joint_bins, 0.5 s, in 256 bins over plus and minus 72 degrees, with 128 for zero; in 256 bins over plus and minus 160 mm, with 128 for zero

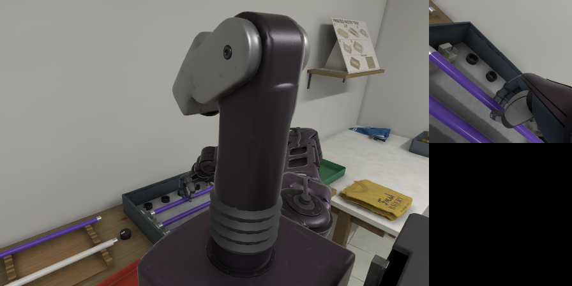R joints 101 69 -120 97 62 -41 49, 532 -356 59, -1 -1 -100, 100 -9 -1, 10, tips 13 29 104, 20 51 105, 5 51 105, -8 34 48, -18 34 43. Torso joints 657. Base. Camera -77 179 591, 63 -68 -38, -72 -69 4

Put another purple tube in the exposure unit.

123 127 128 126 124 132 132 0 128 128 128 128 128 128 128 128 128 128 128 128 128 128 128 128 128 128 128
